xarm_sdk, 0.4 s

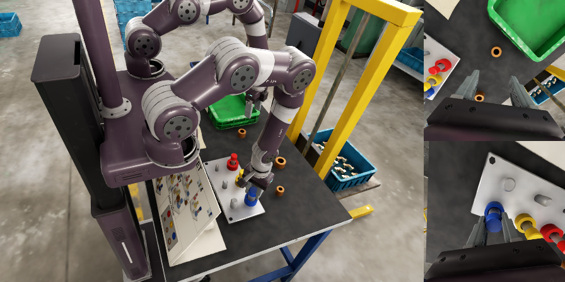R 349 -172 871, 0 0 -100, -55 84 -1, 33. L 486 154 975, 1 1 -100, 86 51 1, 65. Base. Camera -13 -615 1660, 27 66 -70, 94 -33 5
right.set_servo_cartesian([349.2, -172.5, 871.3, -179.7, 0.1, -146.8])
right.set_gripper_position(298)
left.set_servo_cartesian([485.7, 153.8, 975.3, 179.5, -0.1, 120.5])
left.set_gripper_position(589)
base.move(0.0, 0.0, 0.0)

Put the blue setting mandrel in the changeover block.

right.set_servo_cartesian([349.5, -172.3, 871.5, -179.7, 0.0, -146.8])
right.set_gripper_position(505)
left.set_servo_cartesian([485.9, 153.6, 975.3, 179.5, -0.1, 120.5])
base.move(-0.2, 0.1, 0.0)
